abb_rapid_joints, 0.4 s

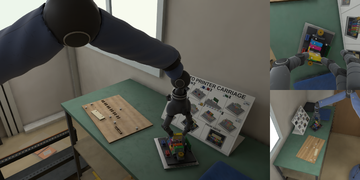R joints 47 137 -97 84 -51 32 141, -122 -1062 131, 0 -4 -100, -6 -100 4, 67, tips 0 -29 176, 15 90 178, -15 30 181. Torso joints 625. Base. Camera -691 -567 736, 79 -39 -47, -45 -89 -1
MoveAbsJ [46.9,136.9,-97.1,83.9,-51.3,31.6,140.9], vmax, fine, tool0;
g_MoveTo 66.6;
Set_thumb [0.0,-29.2,176.3];
Set_index [15.2,90.1,178.3];
Set_middle [-15.2,29.5,180.8];
Set_torso [625.4];
Set_base [0.0,0.0,0.0];

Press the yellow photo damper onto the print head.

MoveAbsJ [46.9,136.7,-97.0,83.8,-51.4,31.5,141.0], vmax, fine, tool0;
g_MoveTo 51.6;
Set_thumb [0.0,-17.3,172.6];
Set_index [15.2,90.0,178.4];
Set_middle [-15.2,11.9,176.0];
